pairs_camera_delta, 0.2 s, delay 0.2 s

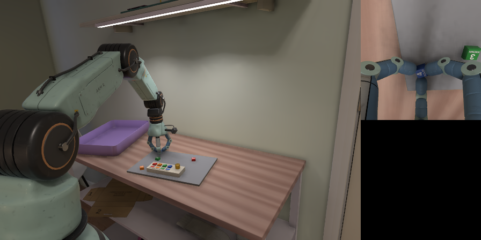R -94 150 1116, 9 95 29, -85 23 -48, 16, tips 0 -16 134, 13 8 133, -14 9 134. Base. Camera 476, -7 -95 -29

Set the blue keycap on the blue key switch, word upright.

position x=+1 y=+0 z=-3 rotation rx=+0.0 ry=+0.2 rz=+0.1 grip=-16 thumb thumb_x=+0 thumb_y=+3 thumb_z=-2 index index_x=-4 index_y=-3 index_z=-2 middle middle_x=+4 middle_y=-4 middle_z=-3
